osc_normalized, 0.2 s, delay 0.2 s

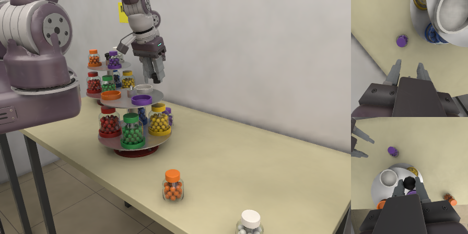R 427 -5 260, 29 10 -95, 33 -94 0, 31. L 514 167 194, 1 0 -100, -93 37 -1, 44. Base. Camera -46 -817 493, 52 77 -38, 83 -56 -2

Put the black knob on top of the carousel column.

[-0.136, 0.080, 0.066, 0.002, 0.001, 0.025, 1.00, 0.000, 0.000, 0.000, 0.000, 0.000, 0.000, 0.05, 0.000, 0.000, 0.000]
